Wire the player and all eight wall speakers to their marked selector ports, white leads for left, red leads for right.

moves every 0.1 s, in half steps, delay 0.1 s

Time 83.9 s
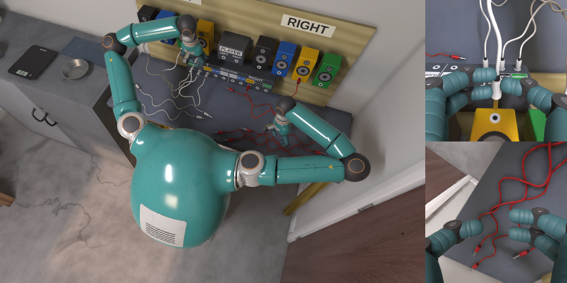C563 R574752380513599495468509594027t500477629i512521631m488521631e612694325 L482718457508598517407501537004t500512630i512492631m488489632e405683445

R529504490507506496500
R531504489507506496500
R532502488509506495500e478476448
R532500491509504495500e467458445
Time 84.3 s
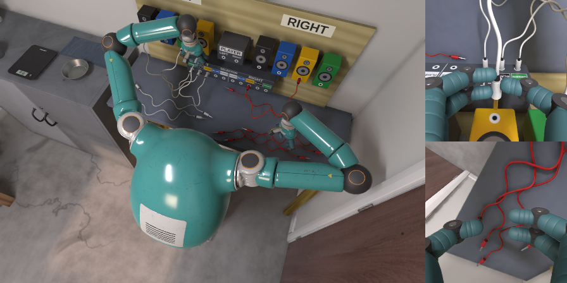C563 R580753377515599500473504596027t500477629i512521631m488521631e610693315 L482719457508598517407501537004t500512630i512492631m488489632e405683445

R530502492508502493500e464450451
R522500494506500494500e468456466
R511498498
hold
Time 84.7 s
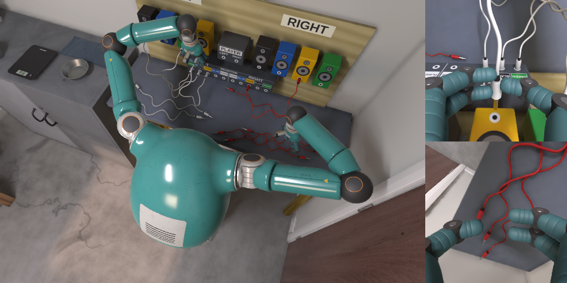C563 R585753376519598504475501597027t500477629i512521631m488521631e604685306 L481718457508598517407501537004t500512630i512492631m488489632e405683445

hold
hold
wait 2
L504500507
L506502515
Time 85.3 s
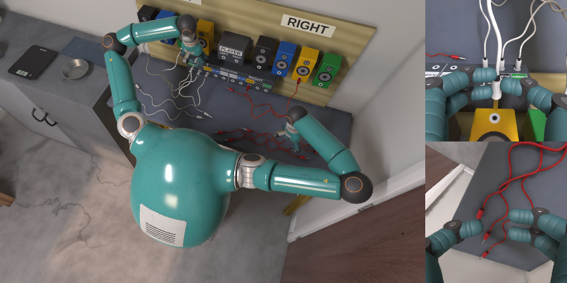C563 R585753376519598504475501597027t500477629i512521631m488521631e603685305 L481719457508598517407501537004t500512630i512492631m488489632e405683445

L508502521498498501500
L509502523
L509500523
L508500518
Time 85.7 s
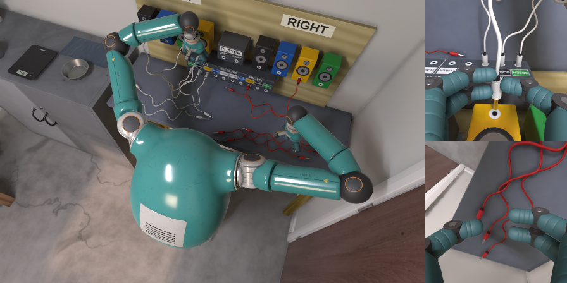C563 R585753376519598504475501597027t500477629i512521631m488521631e604685305 L483719461507598516407501537004t500512630i512492631m488489632e408684446

L505500513
L502500508
L502500503
L501500502
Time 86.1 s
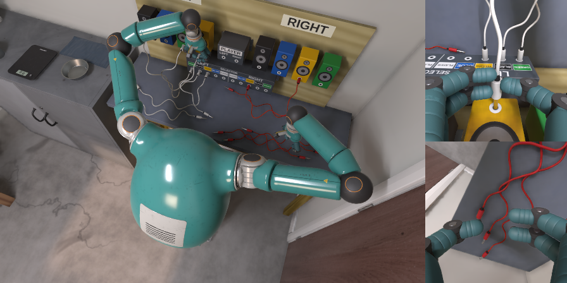C563 R585753376518598504475501597027t500477629i512521631m488521631e604685305 L484719464507598516407501537004t500512630i512492631m488489632e409684446

hold
hold
L501500506
L504500511
L507500519
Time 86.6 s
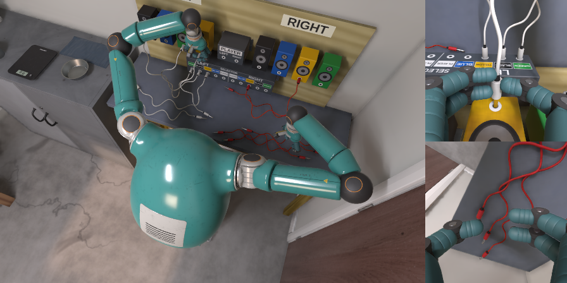C563 R585753376518598504475501597027t500477629i512521631m488521631e604685305 L485719465507598517407501537004t500512630i512493631m488489632e409685446

L509500527
R500500500 L510502529t500488492i500510494m500511494
L510502529t500486491i500511493m500512493
L508502525t500485490i500512493m500513492
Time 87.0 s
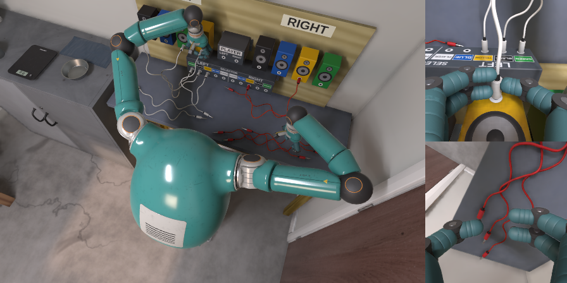C563 R585753376519598504475500597027t500477629i512521631m488521631e603685305 L487719469507598516407501537004t500513630i512493631m488489632e412685447

L506502518
L505502516
R501502506500500500500 L503502512
L501502506
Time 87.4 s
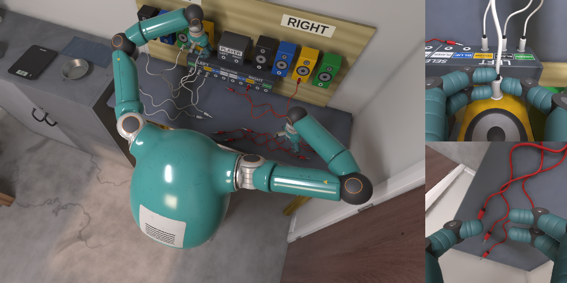C563 R585753375519598505475500597027t500477629i512521631m488521631e603685305 L487719470507598516407501537004t500512630i512493631m488490631e413685447

L499502503
hold
hold
R500500500
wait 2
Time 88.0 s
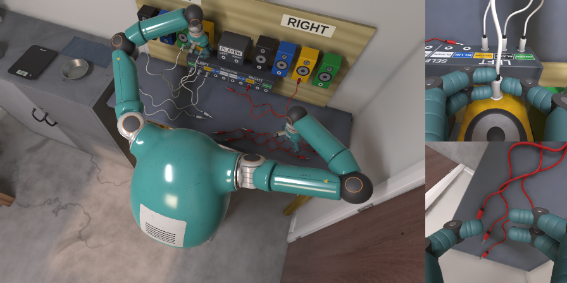C563 R585753376519598505475500597027t500477629i512521631m488521631e603685305 L487719470507598517407501537004t500512630i512493631m488489631e413685447

R504500500 L499502503t500491494i500506496m500507495
R511502498498500501500 Lt500502499i500495499m500497498
R520502498495502503500 L500502500t500509500i500490500m500490499
R527502498490506503500 Lt500511501i500489500m500489500
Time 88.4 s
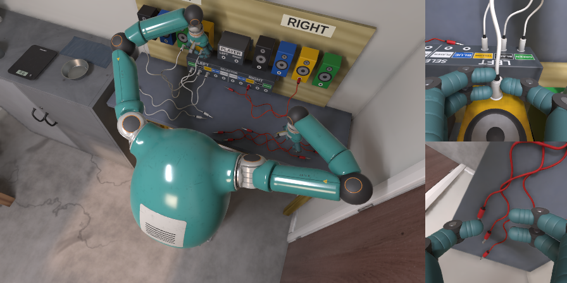C563 R587753376518598504475501597027t500477629i512521631m488521631e603684304 L487719470507598517407501537006t500513629i512491630m488488630e413685447

R538506498489510502500 L500498500t500510501i500488501
R547510500492514502500 L499492498t500504500i500493500m500496500
R553512508497520499500 L499484491i500497500m500499500e499486494
R558516515503524498500 L498482485t500499499
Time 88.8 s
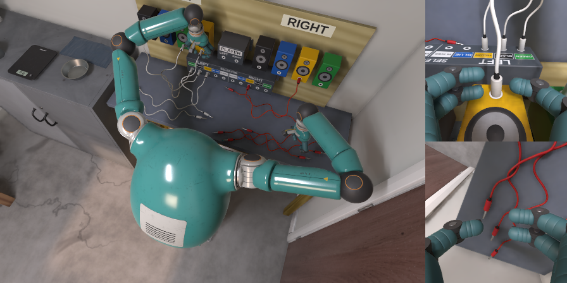C563 R596755375516599496484507598027t500477629i512521631m488521631e604685306 L487718470507598517407501537027t500523630i512479631m488479631e413685447

R558522524507528496500 L501482474
R557526534510530494500 L505488462
R550528545509528495500 L513498451
R542530552505528497500 L520514444
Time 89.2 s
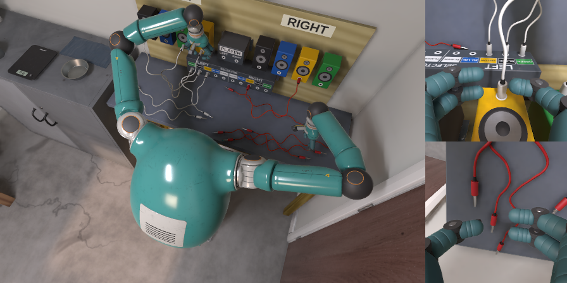C563 R608760381518598497505502600027t500477629i512521631m488521631e606687309 L487714463507598517407501537026t500522629i512479631m488479631e412682446

R534532557503528498500 L533536446507500496500
R527530561503530498500 L543556451515498494500
R517528564502530499500 L550574466525498492500e526510508
R508526565502528499500 L554590482535500489500e532516511
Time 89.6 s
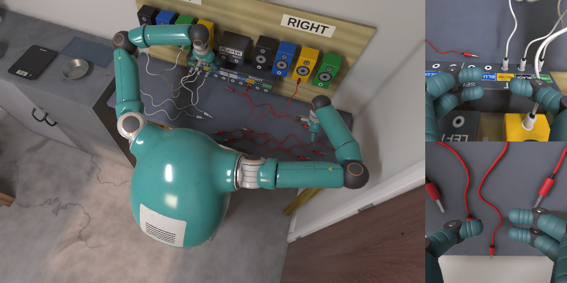C563 R615767394518598495527500596027t500477629i512521631m488521631e613700321 L495724452510596525407501536026t500522629i512479631m488479631e415683447

R500524563502524499500 L555600498542500484500
R494518557500522500500 L553604511547500481500
R488516547500520500500 L548608518547500481500
R487512540502516499500 L546604522547500481500
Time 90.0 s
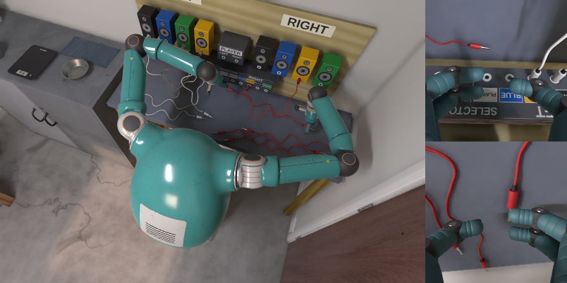C563 R615771407517598492544500590027t500477629i512521631m488521631e616714336 L507746453520581555406500535026t500522629i512479631m488479631e425689450

R488508530502510499500 L542596531541500483500
R488506523500506500500 L539588542534500487500e549568508
R493502516500504500500 L534572550523500491500e537552504
R495502508e499500510 L530552554513500495500
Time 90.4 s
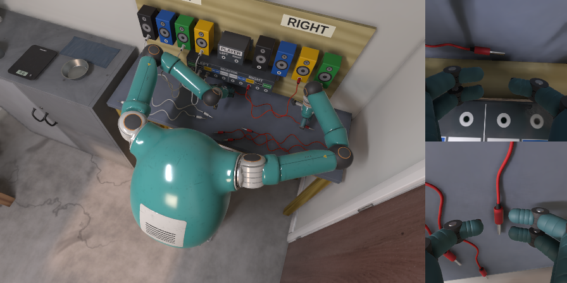C563 R612773413517598491551499586027t500477629i512521631m488521631e615718344 L516766461528561574406500535026t500522629i512479631m488479631e437704453

R497502502 L521534551
L516516542
L509512527
L505506516
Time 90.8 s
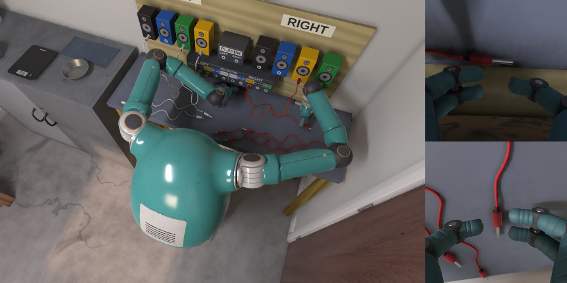C563 R612773414517598491551499586027t500477629i512521631m488521631e615719346 L521772471529557577406501535026t500522629i512479631m488479631e440710453

L501502506
hold
hold
L502500508
L505502516
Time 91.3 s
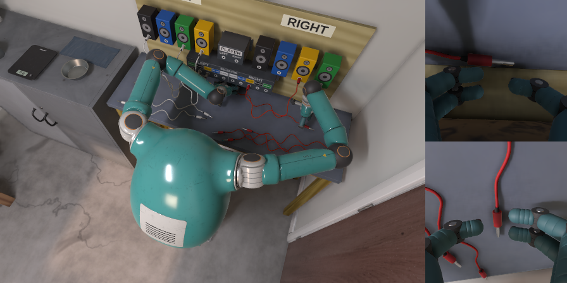C563 R612773414517598491551499586027t500477629i512521631m488521631e615719346 L522773472529557576406501535026t500522629i512479631m488479631e440711453

L505510520501498502500
L506516522
L505516516
L500514504
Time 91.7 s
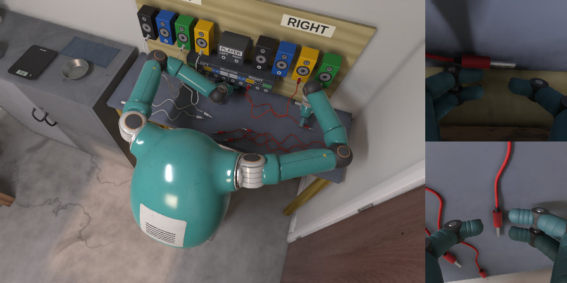C563 R612773414517598491551499586027t500477629i512521631m488521631e615719346 L523774476528557577406500534026t500522629i512479631m488479631e441712453

L495508487496500500500
L489504469492500502500
L485500460490500503500
L485500455490500503500e497488499
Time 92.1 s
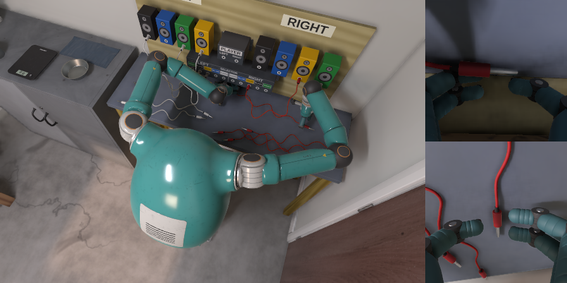C563 R612773414517598491551499586027t500477629i512521631m488521631e615719346 L522776474528560575406500534026t500522629i512479631m488479631e440713453

L485500455490500503500e503488498
L485502455490500503500
L483502456490500503500
L483500456490500503500
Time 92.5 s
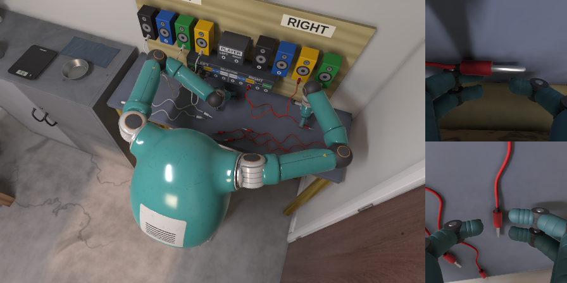C563 R612774414516598491551500586027t500477629i512521631m488521631e615719346 L518777464526566571406501534026t500522629i512479630m488479631e440712453

L483500456490500503500
L485500455489500504500
L485500455489500504500
L485502455490500503500
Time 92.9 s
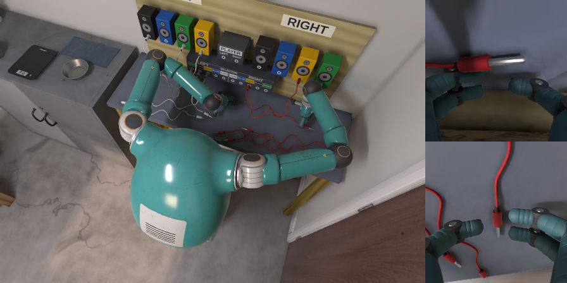C563 R612773414517598491551499586027t500477629i512521631m488521631e615719346 L514777454525572565406501535026t500522629i512479630m488479631e440711453

L483502456490500503500e508494498
L484500458490500503500
L491496468491500505500
L495490480493498504500
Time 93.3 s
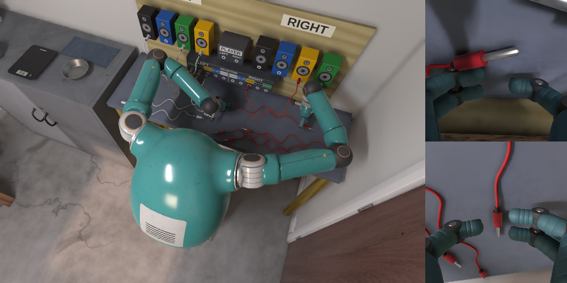C563 R612773414517598491551499586027t500477629i512521631m488521631e615719346 L511777444523577560406501535026t500522629i512479630m488479631e441711453

L498478492490494503500
L502466499486486504500
L504462495483468503500
L505464485481450504500
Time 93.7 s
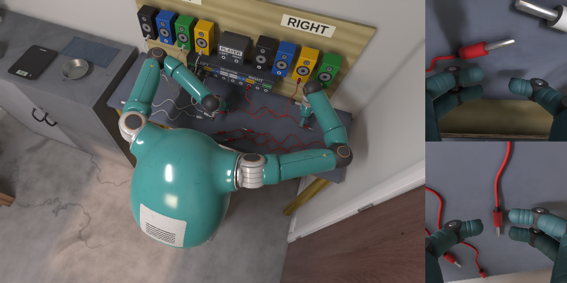C563 R612773414517598491551499586027t500477629i512521631m488521631e615719346 L510773441517582555404500530026t500522629i512479630m488479631e441708453

L507462480480440502500e546478484
L508462479481438500500e540456481
L510472478482436497500e534460482
R500502500 L512488477481436495500e530474484
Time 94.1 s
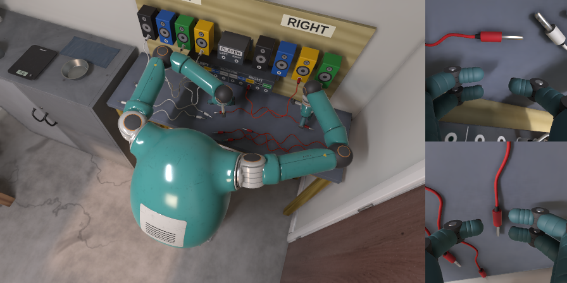C563 R612773414517598491551499586027t500477629i512521631m488521631e615718346 L511764437495589545401501488026t500522629i512479630m488479631e450702449

L514506480482438492500e526494489
L514522480482438490500e517514497
L513532483484438489500
L516532488486440488500
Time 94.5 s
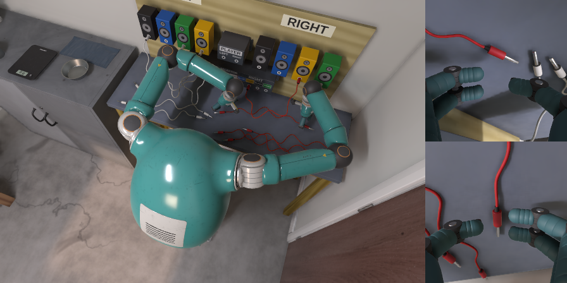C563 R612773414516598491551500586027t500477629i512521631m488521631e615719346 L513765432483595525418500443026t500522629i512479630m488479631e455700447

L511526496490450487500
L507516500494464490500
L504508502497482495500
hold
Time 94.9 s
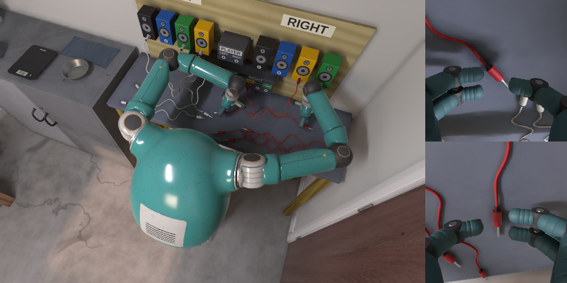C563 R612773414517598491551499586027t500477629i512521631m488521631e615719346 L516771430484598511445500416026t500522629i512479630m488479631e455706448

L500500500500500500500
hold
R500502500
R504512500 L499504503500492500500
R510522497 L498508504500484500500
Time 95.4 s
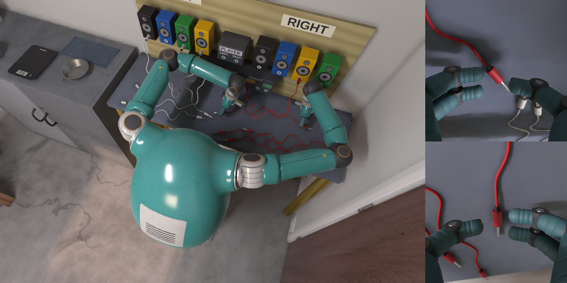C563 R612773414517598491551499586027t500477629i512521631m488521631e615719346 L516771430484598510447500415026t500522629i512479630m488479631e454706449

R510530497499502498500 L496512505500474500500
R508532498 L497516507500468500500
R504528500 L497518507500466500500
R503520501 L496518505500470500500e498506501
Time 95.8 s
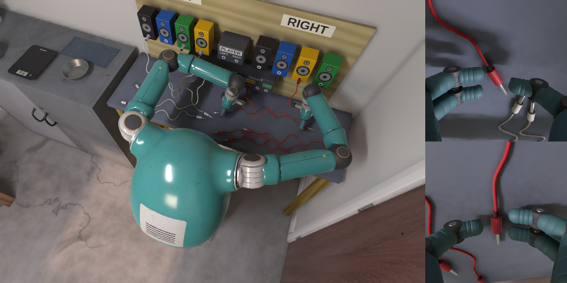C563 R614779413517598490552500585027t500477629i512521631m488521631e615721345 L515774431483598507463500407026t500522629i512479630m488479631e454708449

L497520502500478500500e498504501
L498522501500484500500
L500520500500490500500
Ri500500501 L501512502500494500500
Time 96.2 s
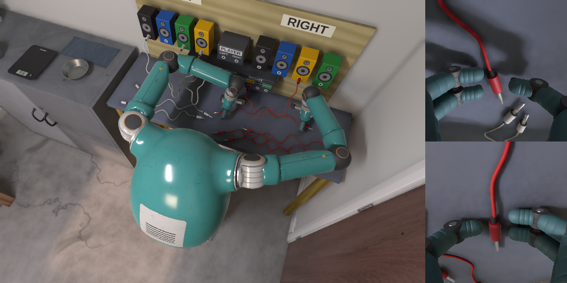C563 R614782413517598490552499585027t500477629i512521630m488521631e615722345 L515778432482598503481500402026t500522629i512479630m488479631e454710449

L501506502
Ri500500502
hold
Li500498502
Rt500504500i500497501m500496500 Lt500496500i500502502m500504500
Rt500505500i500495500m500495500 Lt500495500i500503501m500505500
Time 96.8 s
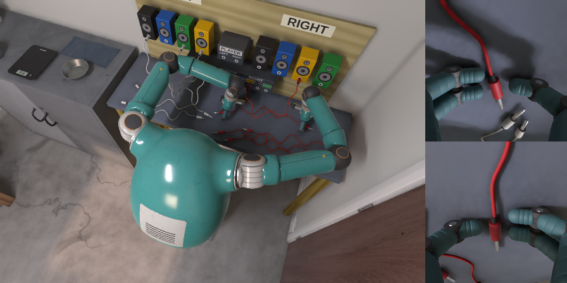C563 R614781413517598491552499585027t500477629i512521630m488521631e615721345 L515779432482598503484500401026t500522629i512480629m488479631e454711449

Rm500495500 Li500504501m500505500
Rt500503500i500495500m500495500 L501504497t500497500i500504501m500505500
Rt500503501i500496501m500495500 Lt500497500i500504501m500505500
Rt500503500i500496501m500495500 Lm500505500
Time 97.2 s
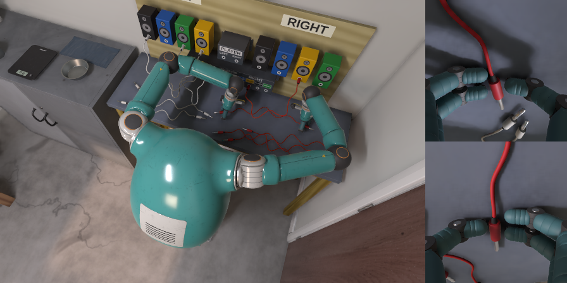C563 R614782413517598491552499585017t500482629i512516630m488516631e615722345 L515780432482598503484500401016t500518629i512484629m488484631e454711449

Rt500503500i500496501m500495500 Lt500497500i500503501m500505500
Rt500504500i500496501m500495500 Lt500497500i500503501m500505500
Rt500504500i500496501m500495500 Lt500496500i500503501m500505500
Rt500499500i500496501m500500499 Lt500501500i500503501m500501500
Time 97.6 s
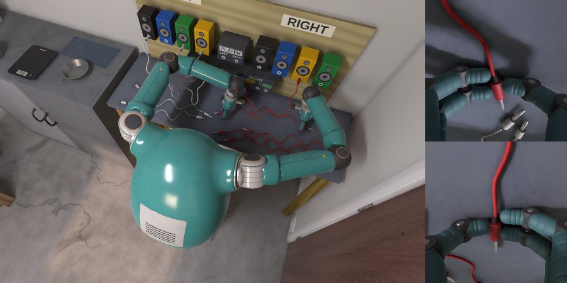C563 R614782413517598490552499585009t500485630i512512630m488511631e615722345 L515780432482598503484500401009t500515629i512487629m488489631e454711449

Ri500496500m500501499 Li500504502
Ri500495500 Li500504501
Li500504501
Rt500504498i500499500m500498499 Li500504501
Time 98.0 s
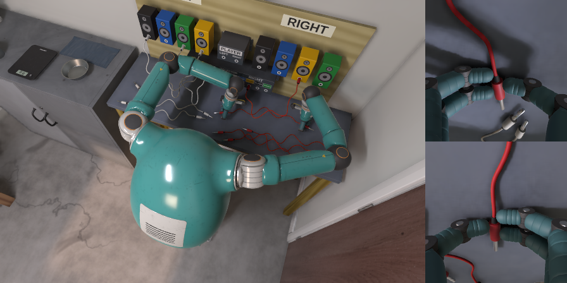C563 R614782413517598490552499585009t500484630i512508630m488511631e615722345 L515779432482598503484500401009t500516630i512489630m488490631e454711449

Rt500510495i500496497m500493497 Li500504501
Rt500514492i500492495m500489495 Li500504501
Rt500515492i500490495m500489494 Li500504501
Ri500490495m500489494 Lt500495498i500501499m500503498
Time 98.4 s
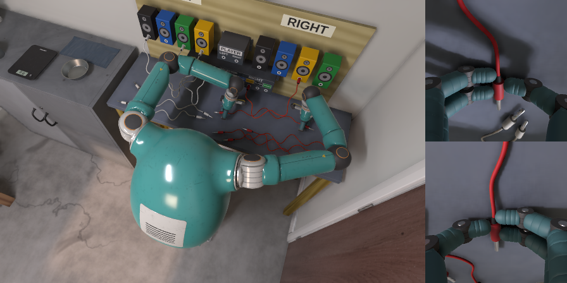C563 R614782413517598490552499585005t500487629i512507629m488510630e615722345 L515779432482598503484500401008t500517630i512492630m488490631e454711449

Lt500490495i500505497m500507496
Ri500489494m500488493 Lt500485492i500509495m500511494
Rt500514491 L499502498t500485491i500510494m500512493
R500498500 L499498498i500510495m500512494
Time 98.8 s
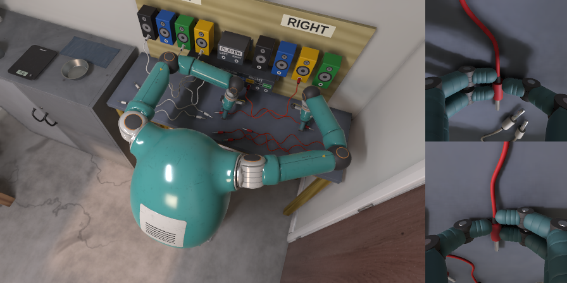C563 R614782413517598490552499585005t500487629i512507630m488511631e615722345 L515780432482598503484500401005t500514629i512493629m488491630e454711449

R500492500 L499492498
R498480497t500512493i500490495m500489494 L498482497t500488492i500509495m500511494
R497468490500498500500t500510494i500492496m500491495 L499472494500502500500t500490494i500508496m500510495
R495456484500496500500 L497462488500504500500
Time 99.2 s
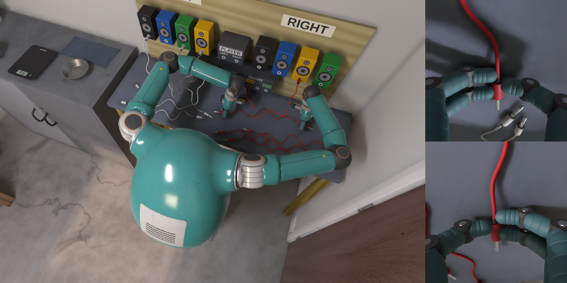C563 R614780413517598490552500585005t500487629i512507630m488511631e615721345 L515778431482598503484500401004t500513629i512493630m488491631e454710449

R492448479500492500500 L494456482500508500500
R489440469500486500500 L495452475498518501500
R486432464500480500500 L496452470496526500500
R484420458500474500500 L498454462496534500500
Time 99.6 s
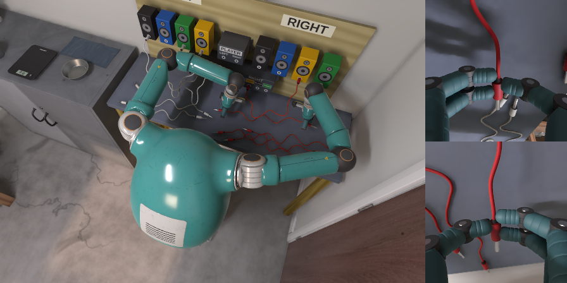C563 R612768408518598492546499589005t500487629i512508630m488511631e616715340 L514768427482598504476500403004t500514629i512493630m488491631e453705449

R482410455498470501500 L502460457495542503500
R481402448498466501500 L507468454495548503500
R480400447498462501500t500511493i500491495m500489494 L514474452495552503500
R477402446498456501500t500513492i500490494m500488493 L523474456495554503500e536480479
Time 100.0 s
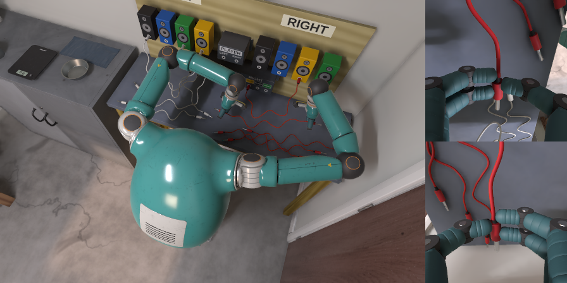C563 R608749399519598496525499597005t500487629i512508630m488511631e615704329 L514760418482598506448496415004t500514629i512493630m488491631e456701447

R475410445498452501500t500514491i500489493m500487493 L531470463496554505500e545482473
R473426446498448501500 L542468473494554506500e544474469
R470444453498442501500 L551468484494554506500e546466464
R463458466500438500500 L557468499498556504500e541470464
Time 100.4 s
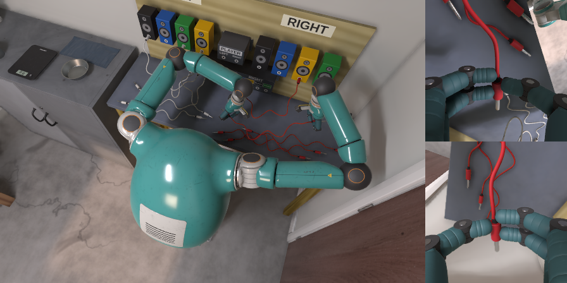C563 R603729387519598502489500599005t500488629i512507630m488511631e610692316 L520753410482598510418491443004t500514629i512493630m488491631e465696441

R458474481498436501500 L560480511499556505500e541478464
R457480502498434501500 L561488529499556505500e536482467
R458486523498434501500 L557502541499556505500t500489494e532498476
R463484543498436501500t500513492i500490494m500488493 L551508551499554505500t500488493i500510495m500511494e525508483
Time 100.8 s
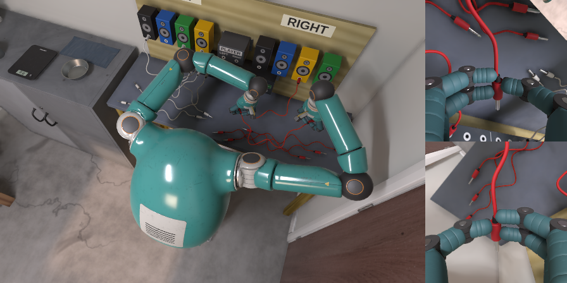C563 R594722383515598511444500583005t500487629i512507630m488511631e606688309 L534748412483597515403486482004t500514629i512493630m488491631e474691433

R467482559498438501500t500510494i500492496m500490495 L544512555499554505500t500486491i500511494m500512493
R477484567498444501500e526540603 L537514555500550504500t500487492i500510494
R487486568500454500500e512524591 L529516553502542503500t500488493i500509495m500511494
R496488560499468498500e503508568 L521512543502530503500t500489494i500508496m500510495
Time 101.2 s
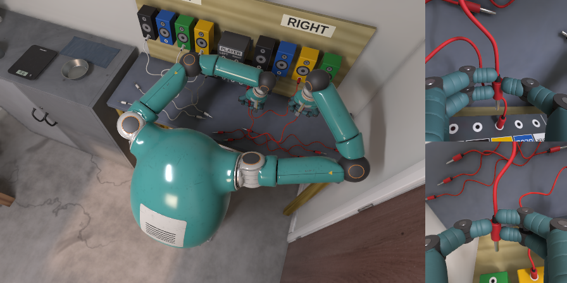C563 R587718395508599515412500548005t500487629i512508631m488511631e613696327 L544750424486597521404482521004t500513630i512493630m488491631e479694430

R503492547499480498500e499500545 L516508535501520502500
R504496530500490500500e497496523 L509506523
R503500517e498496508 L505506513502504499500
R502498508
